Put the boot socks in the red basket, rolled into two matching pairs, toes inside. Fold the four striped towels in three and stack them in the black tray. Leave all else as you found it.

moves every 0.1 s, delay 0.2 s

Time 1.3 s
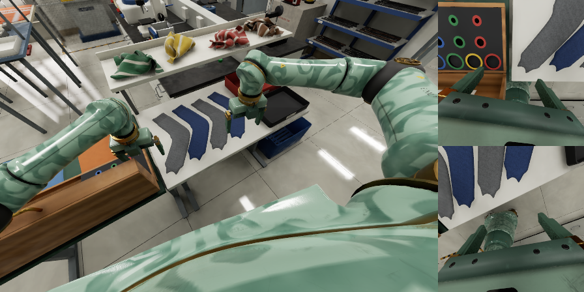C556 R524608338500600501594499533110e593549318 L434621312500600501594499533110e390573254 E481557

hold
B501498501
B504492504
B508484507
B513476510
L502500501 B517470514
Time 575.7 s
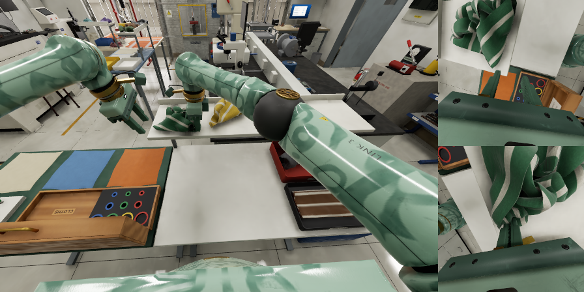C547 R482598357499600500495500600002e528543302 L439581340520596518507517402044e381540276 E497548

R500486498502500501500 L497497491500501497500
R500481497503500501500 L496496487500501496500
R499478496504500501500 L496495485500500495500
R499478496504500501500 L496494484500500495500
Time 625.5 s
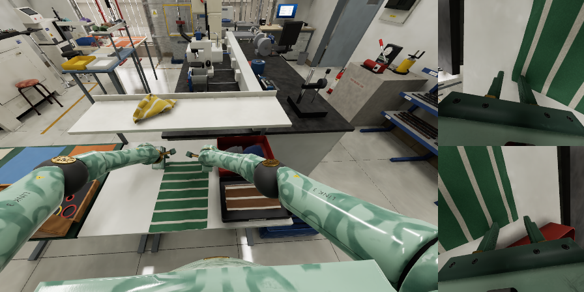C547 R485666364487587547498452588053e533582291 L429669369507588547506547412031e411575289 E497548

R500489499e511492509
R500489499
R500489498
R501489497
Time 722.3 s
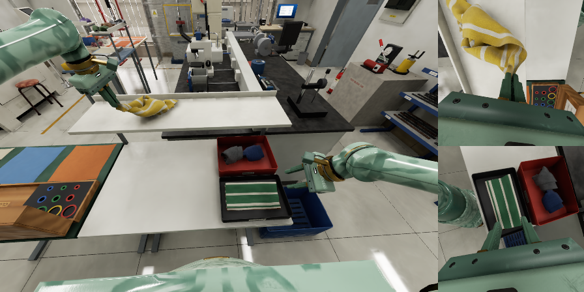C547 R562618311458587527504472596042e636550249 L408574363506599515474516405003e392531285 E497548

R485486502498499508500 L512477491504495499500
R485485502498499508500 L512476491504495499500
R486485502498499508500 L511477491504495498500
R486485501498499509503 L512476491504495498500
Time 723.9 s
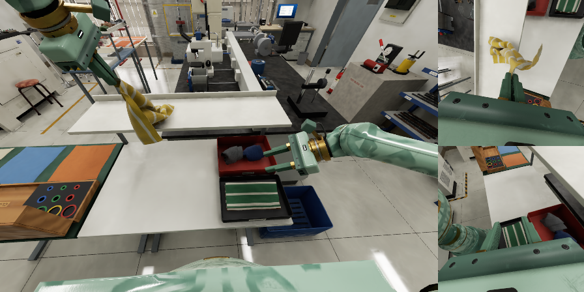C547 R538597314421560514509487599045e633552258 L432545342507593537500538407003e382515270 E497548

R486490501498499508500 L519491483502496499500
R486490501498499508500 L519493484503497499500
R486491501498500507500 L519494485
R485493500499500506500 L518496485
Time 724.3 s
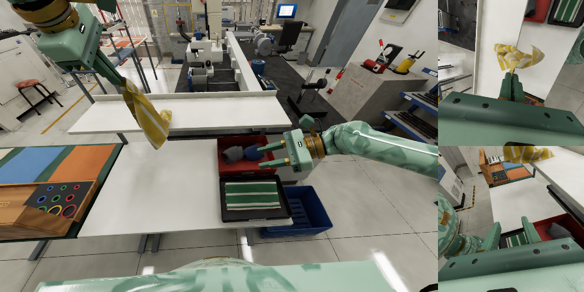C547 R532592315414550512508491599045e632554260 L440541335505591542505541409003e383511268 E497548

R485494500499499506500 L519498486
R486494500498499506500 L519499487
R486493500498500506500 L519499487
R486494499499500506500 L519500487
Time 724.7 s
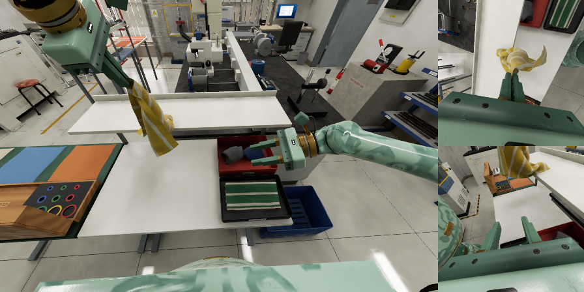C547 R525589315410542510508494600045e630557264 L448540329505590543506542410003e385507268 E497548

R485494499499499506500 L519500486
R486494500498499506500 L519499486
R486494500498500506500 L519499487
R488495500499500506500 L517500489
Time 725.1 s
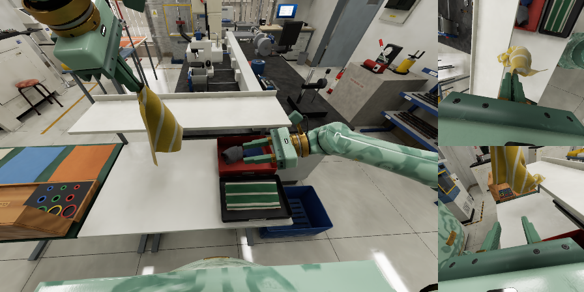C547 R518587315406533508507498600045e627561267 L457540323505590543506542410003e389502270 E497548

R491495500 L513500491
R494497500499500503500 L508499494
L504499497
hold
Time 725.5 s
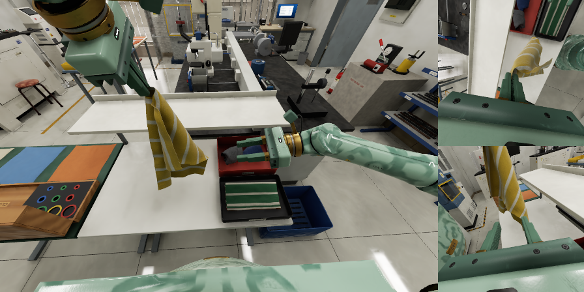C547 R515585316404528507507499600045e625564269 L462540319505590543506542410003e392500271 E497548

R500499500 L500500500500500499500
hold
hold
hold
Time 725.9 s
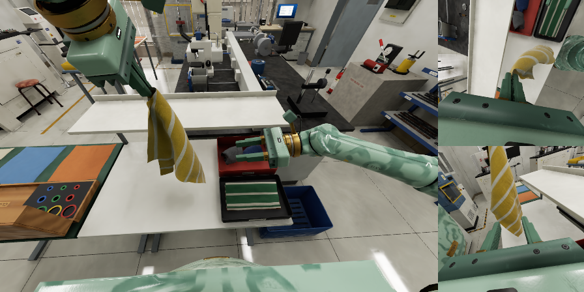C547 R514585316404527507507500600045e625565269 L463540319506590543506542410003e392500271 E497548

hold
hold
hold
hold
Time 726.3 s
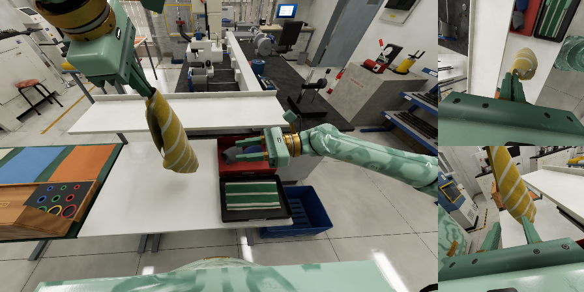C547 R514585316404527507507500600045e625565269 L463540319506590543506542410003e392500271 E497548

hold
hold
hold
hold
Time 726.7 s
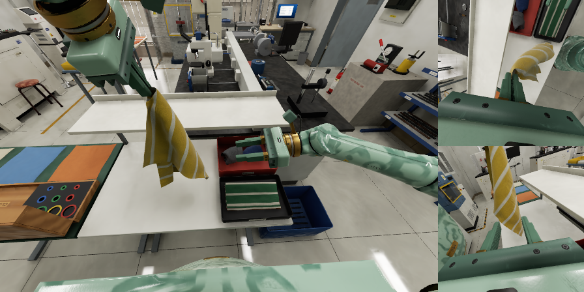C547 R514585316404527507507500600045e625565269 L463540319506590543506542410003e392500271 E497548

hold
hold
hold
hold
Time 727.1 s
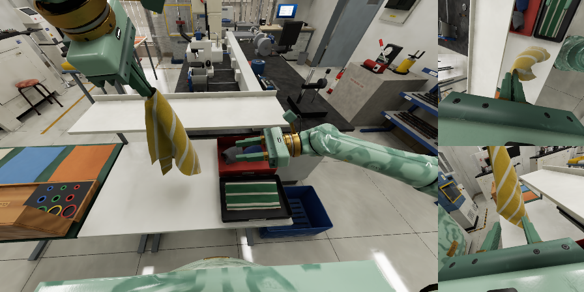C547 R514585316404527507507500600045e625565269 L463540319506590543506542410003e392500271 E497548

hold
hold
hold
hold
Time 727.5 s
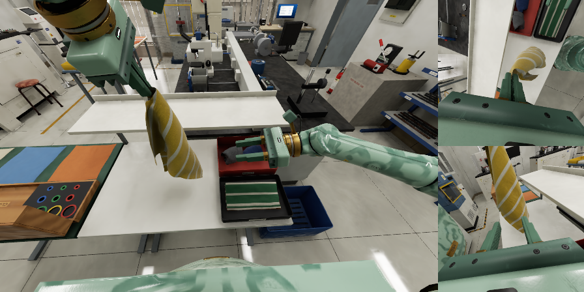C547 R514585316404527507507500600045e625565269 L463540319506590543506542410003e392500271 E497548

hold
hold
hold
hold
